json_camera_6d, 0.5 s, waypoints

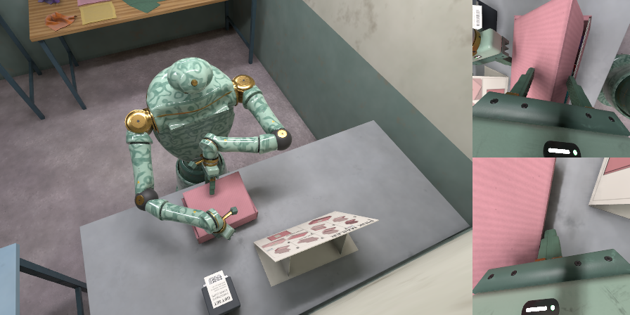R -31 318 1208, 31 40 86, 74 47 -48, 0. L -118 132 1229, -6 89 45, -35 -44 83, 64. Base. Camera 2039, 1 -55 -84
{"right": {"position": [-0.031, 0.318, 1.208], "rotation": [0.596, -0.788, 0.152, 0.742, 0.468, -0.481], "gripper": 0.000}, "left": {"position": [-0.118, 0.132, 1.229], "rotation": [-0.934, 0.104, -0.342, -0.352, -0.438, 0.827], "gripper": 0.064}, "base": [0.000, 0.000, 0.000]}

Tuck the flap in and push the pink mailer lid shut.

{"right": {"position": [-0.031, 0.318, 1.209], "rotation": [0.595, -0.789, 0.152, 0.742, 0.468, -0.480], "gripper": 0.004}, "left": {"position": [-0.115, 0.141, 1.234], "rotation": [-0.929, 0.118, -0.351, -0.364, -0.470, 0.804], "gripper": 0.064}, "base": [0.000, 0.000, 0.000]}
